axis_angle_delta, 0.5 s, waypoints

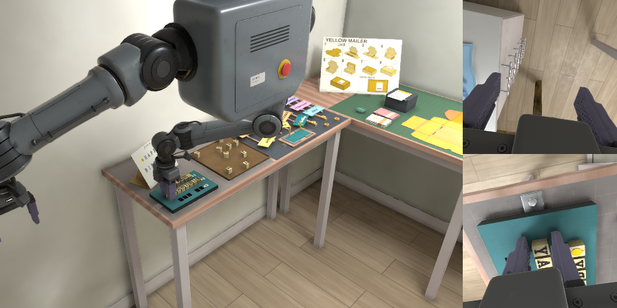R 333 23 31, 0 0 -100, 100 -1 0, 29. L 338 526 185, 0 0 -100, 0 -100 0, 94. Base. Camera -710 743 977, 60 -60 -53, -71 -71 0

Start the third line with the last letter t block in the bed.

right position: 0.6 -1.7 2.7; rotation: -0.04 0.03 -1.00 3.7
left position: 0.0 0.0 0.0
base: 0.0 0.0 0.0
